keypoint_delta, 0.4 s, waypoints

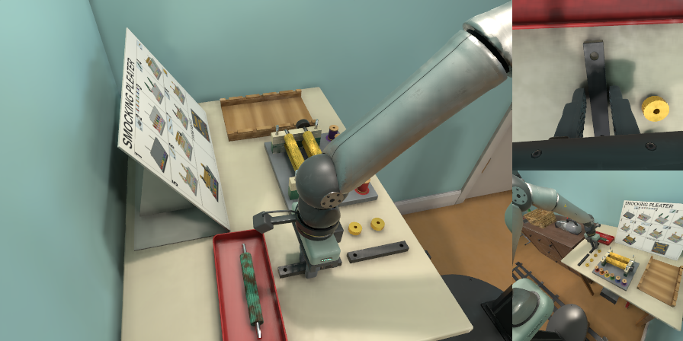R 90 595 349, 0 100 0, -22 0 98, 24. Camera 612, -1 71 71, 100 1 0

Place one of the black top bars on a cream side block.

R500495501493499522504499476
